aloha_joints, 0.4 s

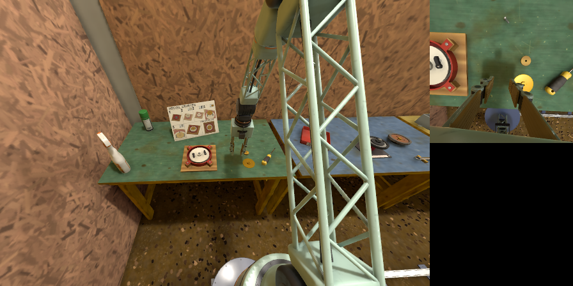R joints -2 41 118 2 22 6, 706 25 95, 1 2 -100, -11 -99 -2, 48. Torso joints 220. Camera 62 206 794, 72 -4 -69, -5 -100 0
[-0.029, 0.707, 2.052, 0.041, 0.376, 0.098, 0.27, 0.220]

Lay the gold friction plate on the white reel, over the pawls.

[0.075, 0.723, 2.100, -0.005, 0.314, 0.157, 0.27, 0.220]
